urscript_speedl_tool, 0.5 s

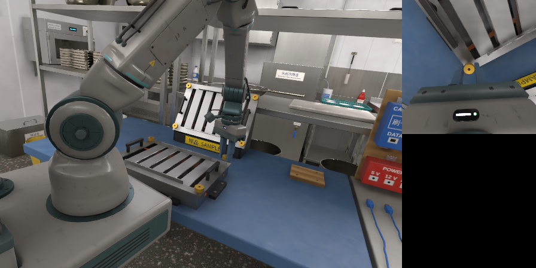R 120 318 720, 1 100 0, -59 0 81, 25. Base. Camera 1221, 3 32 95, 99 -11 0

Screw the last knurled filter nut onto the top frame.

speedl(in_tool([-0.007, 0.001, 0.029, 0.00, 0.00, 0.00]), a=5)
rq_move(253)
set_base([0.000, 0.000, 0.000])
